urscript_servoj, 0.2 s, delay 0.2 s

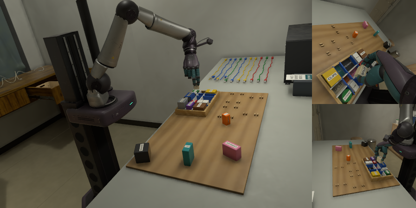R joints -29 35 26 87 -46 87 136, 454 266 905, 1 0 -100, 36 -93 1, 34, tips 16 24 125, 22 73 126, 4 73 126, -10 40 66, -21 39 60. Torso joints 577. Base. Camera 861 -785 1300, -49 77 -40, 87 47 -17
servoj([-0.5139, 0.6184, 0.4536, 1.5112, -0.7969, 1.5187, 2.3791])
rq_move(164)
set_thumb([0.016, 0.024, 0.125])
set_index([0.022, 0.073, 0.126])
set_middle([0.004, 0.073, 0.126])
set_ring([-0.010, 0.040, 0.066])
set_little([-0.021, 0.039, 0.060])
set_torso([0.577])
set_base([0.000, 0.000, 0.0000])

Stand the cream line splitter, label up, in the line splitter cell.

servoj([-0.6536, 0.8664, 0.3951, 1.1691, -0.6822, 1.7171, 2.6031])
rq_move(204)
set_thumb([0.016, 0.037, 0.123])
set_index([0.021, 0.067, 0.125])
set_middle([0.004, 0.067, 0.125])
